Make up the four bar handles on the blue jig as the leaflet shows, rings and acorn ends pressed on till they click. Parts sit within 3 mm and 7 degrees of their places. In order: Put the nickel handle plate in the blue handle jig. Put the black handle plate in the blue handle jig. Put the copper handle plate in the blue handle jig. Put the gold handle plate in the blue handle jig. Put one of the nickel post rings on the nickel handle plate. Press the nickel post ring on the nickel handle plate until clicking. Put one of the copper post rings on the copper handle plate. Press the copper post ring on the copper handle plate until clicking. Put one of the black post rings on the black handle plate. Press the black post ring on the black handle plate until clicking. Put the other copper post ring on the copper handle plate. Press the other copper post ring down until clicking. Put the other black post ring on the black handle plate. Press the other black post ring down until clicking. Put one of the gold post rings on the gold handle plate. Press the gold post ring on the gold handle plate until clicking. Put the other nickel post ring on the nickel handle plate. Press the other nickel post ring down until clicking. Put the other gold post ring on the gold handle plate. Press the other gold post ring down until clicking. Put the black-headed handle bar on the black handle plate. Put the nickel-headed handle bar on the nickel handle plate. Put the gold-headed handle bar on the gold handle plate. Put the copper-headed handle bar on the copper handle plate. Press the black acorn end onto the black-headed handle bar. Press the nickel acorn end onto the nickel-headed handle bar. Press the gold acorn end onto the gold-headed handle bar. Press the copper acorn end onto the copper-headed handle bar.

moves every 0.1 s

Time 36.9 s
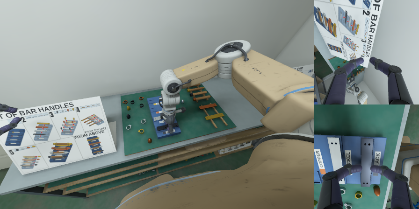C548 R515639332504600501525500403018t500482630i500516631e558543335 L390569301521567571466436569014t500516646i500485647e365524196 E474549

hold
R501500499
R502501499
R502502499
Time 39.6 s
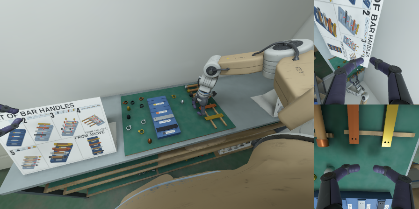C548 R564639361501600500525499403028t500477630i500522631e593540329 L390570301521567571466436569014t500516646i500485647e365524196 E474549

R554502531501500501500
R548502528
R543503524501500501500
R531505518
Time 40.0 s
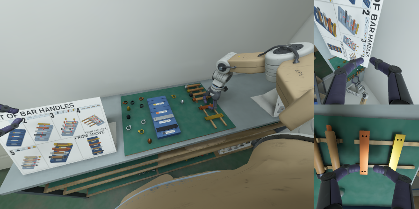C548 R583641373499600500525500403028t500477630i500522631e595541327 L390570301521567571466436569014t500516646i500485647e364524196 E474549

R518507511
R508505505
hold
R500499498
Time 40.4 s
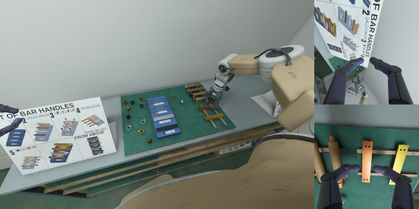C548 R587643375500600500525500403028t500477630i500522631e593544328 L390570301521567571466436569014t500516646i500485647e365524196 E474549

hold
hold
hold
R499498498
R498498498
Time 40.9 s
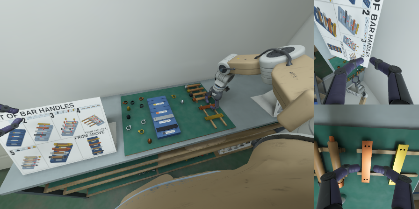C548 R587643375500600500525500403028t500477630i500522631e593544328 L390570301521567571466436569014t500516646i500485647e365524196 E474549

hold
hold
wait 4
R499502498
R498506498
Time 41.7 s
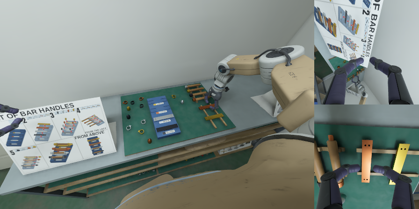C548 R586644375500600500525500403028t500477630i500522631e593544328 L390570301521567571466436569014t500516646i500485647e365524196 E474549

R498508499500501500500
R499507499
R500505498
R500503498
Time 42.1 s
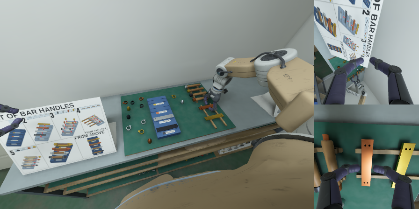C548 R586647375500600500525500403028t500477630i500522631e591546328 L390570301521567571466436569014t500516646i500485647e365524196 E474549

hold
hold
R500499499
Rt500505500i500495500
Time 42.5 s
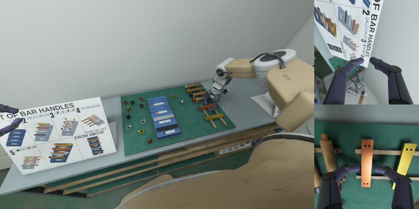C548 R586648375500600500525500403027t500478630i500522631e591547328 L390570301521567571466436569014t500516646i500485647e365524196 E474549

hold
Ri500495500
Rt500498500
Rt500500499i500496498
Rt500503497i500493496
Rt500506496i500490494
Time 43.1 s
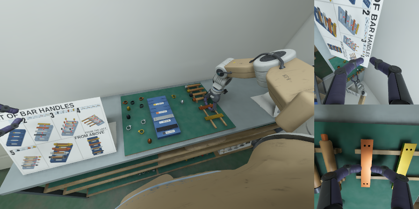C548 R586648375500600500525500403018t500481629i500516630e591547329 L390570301521567571466436569014t500516646i500485647e365524196 E474549

Rt500502499i500495498
Ri500496499
Ri500496498
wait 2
R500495499
R500489499
R498479498t500503499i500495498
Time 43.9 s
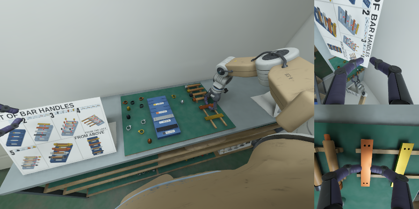C548 R586645375500600500525500403018t500481630i500516630e592546328 L390570301521567571466436569014t500516646i500485647e365524196 E474549

R493472498t500504499i500494498
R478470496t500505498i500493498
R463474495t500506498i500492497
R450484493t500507497i500491496e481489509
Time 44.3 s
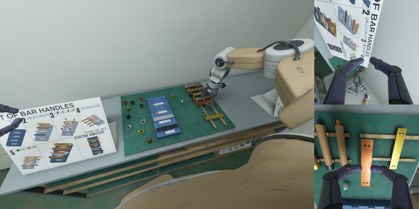C548 R575635374500600501524501403018t500482630i500516631e593539328 L390570301521567571466436569014t500516646i500485647e364524196 E474549

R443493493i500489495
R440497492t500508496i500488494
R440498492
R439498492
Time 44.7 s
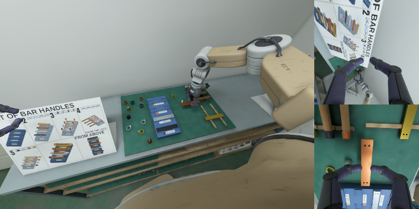C548 R550634371500600500524500403018t500482631i500516631e581538333 L390571301521567571466436569014t500516646i500485647e365524196 E474549

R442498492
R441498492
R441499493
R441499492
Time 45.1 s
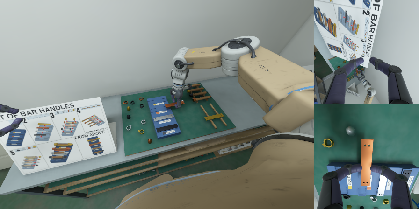C548 R525635368500600500525500403018t500482631i500516631e563540335 L390571300521567571466436569014t500516646i500485647e365524196 E474549

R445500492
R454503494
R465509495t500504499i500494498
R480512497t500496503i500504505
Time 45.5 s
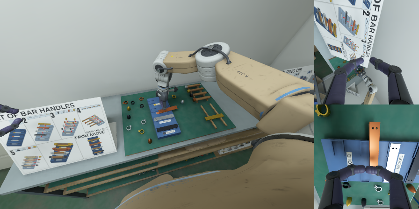C548 R507637366500600500525500403000t500490627i500504626e544544332 L390571300521567571466436569014t500516646i500485647e365524196 E474549

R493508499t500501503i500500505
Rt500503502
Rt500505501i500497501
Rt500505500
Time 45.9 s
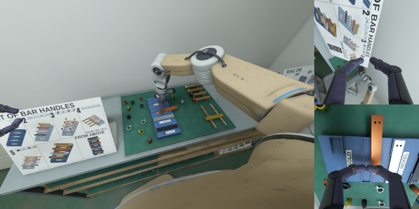C548 R506639367500600500525500403000t500491630i500506631e541546331 L390571300521567571466436569014t500516646i500485647e365524196 E474549

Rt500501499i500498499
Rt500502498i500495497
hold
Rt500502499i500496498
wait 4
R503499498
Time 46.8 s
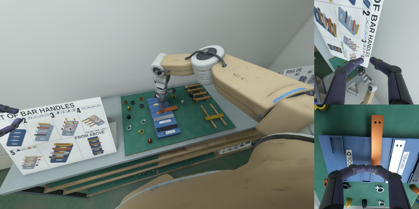C548 R506639367500600500525500403000t500492630i500505631e541546331 L390571300522567571466436569014t500516646i500485647e365524196 E474549

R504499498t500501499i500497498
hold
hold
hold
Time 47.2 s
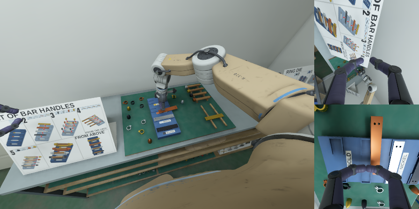C548 R506639366500600500525500403000t500491630i500505630e542546331 L390571300522567571466436569014t500516646i500485647e365524196 E474549

R508496497501500500500t500500499i500499499
R515494496503499501500t500495500i500506500
R518493495509497503500t500488500i500515500
R516493495513496504500t500487501i500517500
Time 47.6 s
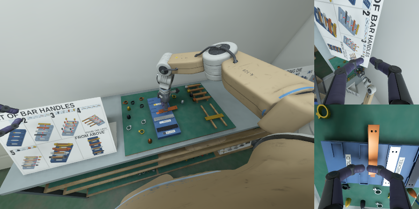C548 R511638366498600507526507404008t500486630i500510630e553543334 L391571300522567571466436569014t500516646i500485647e365524196 E474549

R514493495514496505500
R513495495512496504500
R513499495507498502500i500502500
R512502496503499501500
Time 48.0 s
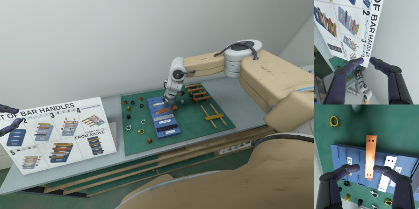C548 R516636365493597523530524408029t500477631i500522630e567542335 L390571301522567571466436569014t500516646i500485647e365524196 E474549

R508502498
hold
hold
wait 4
R500499500
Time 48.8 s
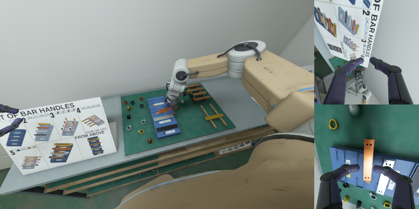C548 R518637364492597524530525408029t500477631i500522630e569543335 L390571301522567571466436569014t500516646i500485647e365524196 E474549

hold
hold
hold
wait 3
R502504499498500498500
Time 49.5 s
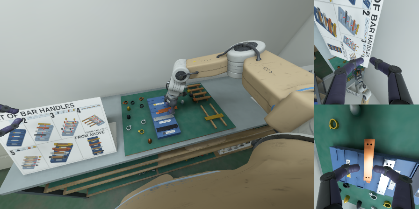C548 R517637364492597523530525408029t500477631i500522630e569543335 L390571301521567571466436569014t500516646i500485647e365524196 E474549

R502508499496501497500
R501510500
R500509500
R501506499
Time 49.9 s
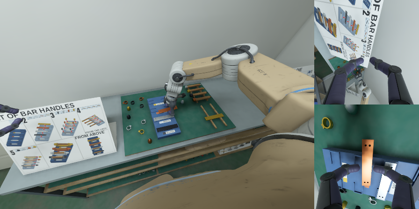C548 R518641364495598520530520407029t500477631i500522630e565545335 L390571301522567571466436569014t500516646i500485647e365524196 E474549

R502503499t500501499
R502502499
hold
Ri500501501
Rt500504500i500497501
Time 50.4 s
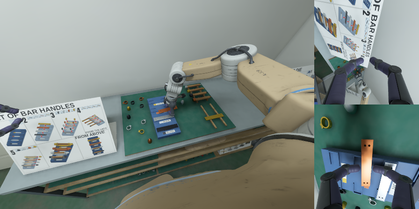C548 R518642365495598519530520407027t500478630i500521630e565546335 L390571301522567571466436569014t500516646i500485647e365524196 E474549

hold
Rt500504500i500496501
R501502500t500503500
Ri500496500
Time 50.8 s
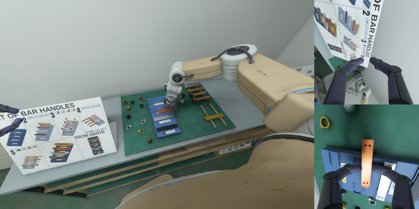C548 R518642365495598519530520407021t500482630i500520630e565546335 L390571301522567571466436569014t500516646i500485647e365524196 E474549

Rt500503500i500496500
Rt500503500i500501500
Rt500500501
Rt500500499i500496499
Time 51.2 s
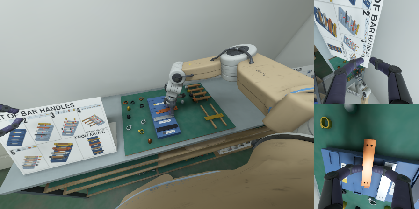C548 R518642365495598519530520407019t500484630i500520630e565546335 L390571301522567571466436569014t500516646i500485647e365524196 E474549

Rt500502497i500492497
Rt500505496i500489496
Rt500505497
hold
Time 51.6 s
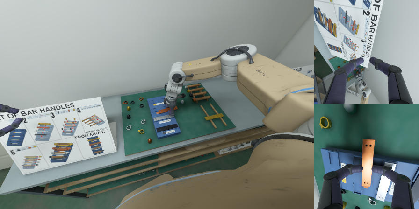C548 R518642364495598519530520407018t500484629i500518629e565546335 L390571301522567571466436569014t500516646i500485647e365524196 E474549

hold
hold
hold
R501497500
R501492500501500500500
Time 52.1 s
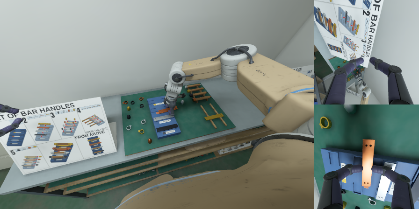C548 R518641364495598519530520407012t500486628i500514628e565545335 L390571301522567571466436569014t500516646i500485647e365524196 E474549

R498487501499500500500t500504499i500493498
R493485501496501499500t500503500i500496500
R490490501494502499500t500500503i500500505
Rt500501503i500500505
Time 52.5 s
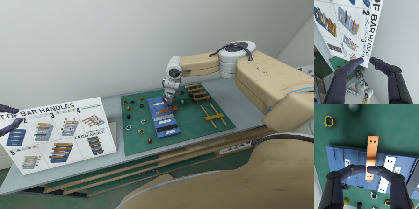C548 R515637365497599515529515406001t500490628i500508628e561543335 L390571301521567571466436569014t500516646i500485647e365524196 E474549

R499498500t500502502i500499503
R501498500500500500500t500504501i500496501
Rt500504500i500496500
R501499499t500501499i500497498
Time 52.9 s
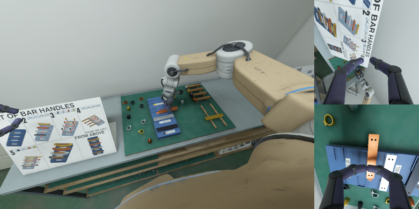C548 R514637365497599513529514405000t500493631i500507632e560543335 L390571300521567571466436569014t500516646i500485647e365524196 E474549

R502498499t500501498i500496497
R506495497497501500500t500496499i500502498
R510494496496501500500t500489500i500511500
R510499496496501500500t500486502i500516501
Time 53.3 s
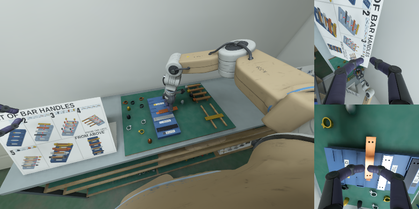C548 R516636364497599510528511405005t500488630i500509630e561542335 L390571300522567571466436569014t500516646i500485647e365524196 E474549

R508503497i500513501
R504503498t500495500
hold
hold
hold
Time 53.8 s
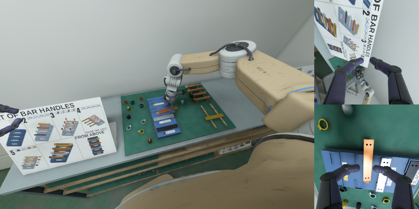C548 R518637364497600508528509404028t500477630i500522631e562543335 L390571301522567571466436569014t500516646i500485647e365524196 E474549

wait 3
R501504499
R501508498499500500500
R501510498
R501509499
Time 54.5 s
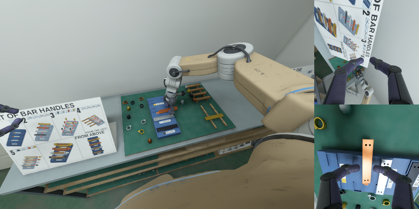C548 R518640363497600507528508404028t500477630i500522631e561545335 L390571301521567571466436569014t500516646i500485647e365524196 E474549

R501506500
R501504499
hold
hold
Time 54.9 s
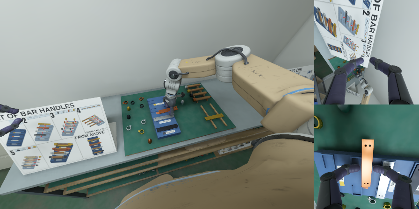C548 R518642363497600507528508404028t500477630i500522631e561546335 L390571300522567571466436569014t500516646i500485647e365524196 E474549

Rt500507500i500495500
hold
Ri500495500
Rt500498500i500499500
Rt500500498i500496498
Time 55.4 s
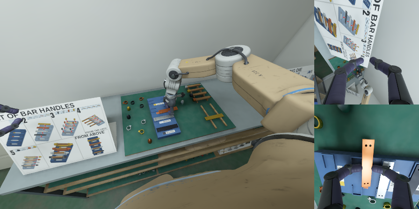C548 R518642363497600508528508404020t500482631i500518631e561546335 L390571301522567571466436569014t500516646i500485647e365524196 E474549

Rt500502498i500495497
Ri500494497
Rt500503499
Ri500494498
Rt500504498i500493497
Ri500492497
Rt500505498i500491496
Ri500490496
Rt500506497i500489495
R501498499
R501496499
R501493500
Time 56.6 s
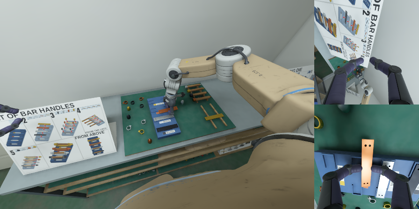C548 R518642363497600508528508404018t500482630i500517631e561546335 L390571301522567571466436569014t500516646i500485647e365524196 E474549

R502492499
R501492499
R500492500
R493489501498500499500
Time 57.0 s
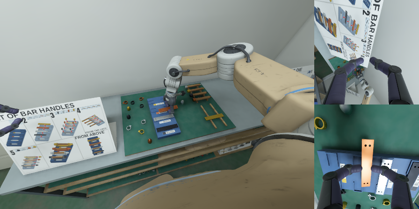C548 R518639364498600507528508404018t500482630i500517631e561544335 L390571300521567571466436569014t500516646i500485647e365524196 E474549

R487487503495501498500
R480493504492502497500
R477501505491502496500
R479506504494501497500e435512480
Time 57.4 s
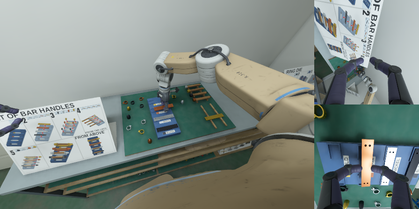C548 R509638365502600496526495403018t500482630i500517631e544545332 L390571300521567571466436569014t500516646i500485647e365524196 E474549

R485507503498501499500e453514481
R494506502e475512487
R500504500e489508494
Re496502498
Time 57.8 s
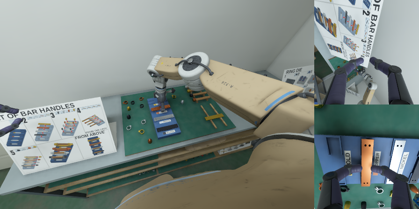C548 R506641367503600495525494403018t500482630i500517631e532549327 L391571300521567571466436569014t500516646i500485647e365524196 E474549

hold
hold
hold
hold
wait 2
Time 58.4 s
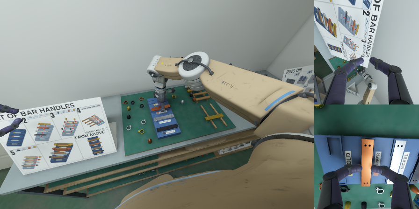C548 R506641367503600495525495403018t500482630i500517631e532549327 L390571300522567571466436569014t500516646i500485647e365524196 E474549

hold
R503497496
hold
hold
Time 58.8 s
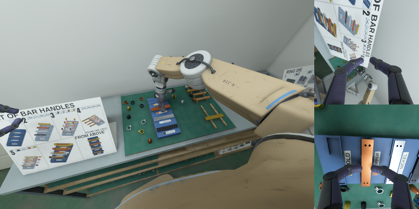C548 R506640366503600495525495403018t500482630i500517631e533548328 L390571300522567571466436569014t500516646i500485647e365524196 E474549

hold
R503499497500500501500
R503499496
R503499496
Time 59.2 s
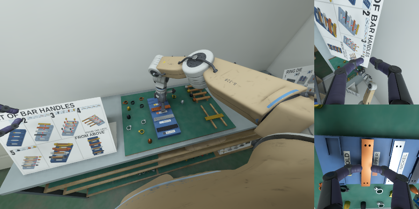C548 R506641366502600495525495403018t500482630i500517631e534548328 L390571300522567571466436569014t500516646i500485647e365524196 E474549

R502499497499500501500
R502500497
R502501498
R502501498
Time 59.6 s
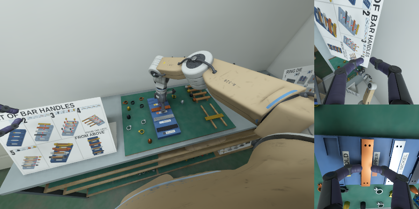C548 R506642366501600494525494403018t500482630i500517631e534549328 L390571300522567571466436569014t500516646i500485647e365524196 E474549

R502501498
hold
hold
R502501497
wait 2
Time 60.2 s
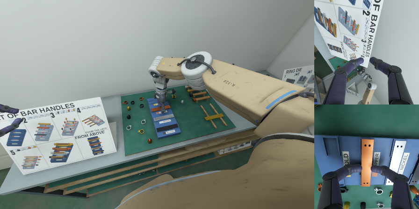C548 R506642366501600495525494403018t500482630i500517630e534549328 L390571301522567571466436569014t500516646i500485647e365524196 E474549

R502500498500499500500
R502499499
hold
hold
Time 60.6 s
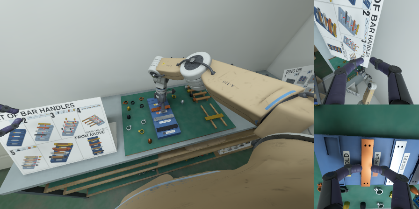C548 R506642366501600494526494404018t500482630i500517630e533549328 L390571301522567571466436569014t500516646i500485647e365524196 E474549

R503500497
hold
R503501497
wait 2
R503500496
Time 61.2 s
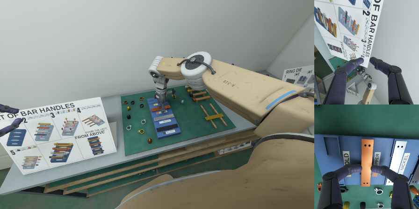C548 R506642366501600495526495404018t500482630i500517630e534549328 L390571301522567571466436569014t500516646i500485647e365524196 E474549

R503499496500501500500
hold
R503500497
hold
hold
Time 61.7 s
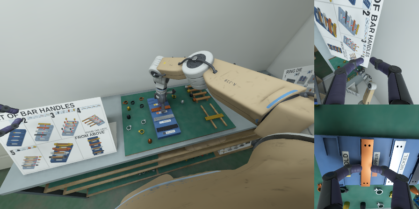C548 R506642366501600495525495403018t500482630i500516630e535549329 L390571300522567571466436569014t500516646i500485647e365524196 E474549

R502501498
hold
hold
hold
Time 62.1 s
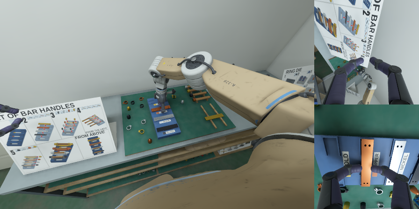C548 R506642366501600495525495403018t500482629i500517630e534549328 L390571301522567571466436569014t500516646i500485647e365524196 E474549

R503497498
R503494498
R502494498
hold
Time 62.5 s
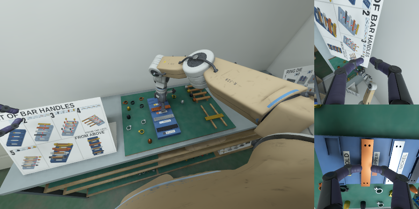C548 R506641366501600495525494403018t500482630i500516630e535548329 L390571300522567571466436569014t500516646i500485647e365524196 E474549

hold
hold
hold
hold
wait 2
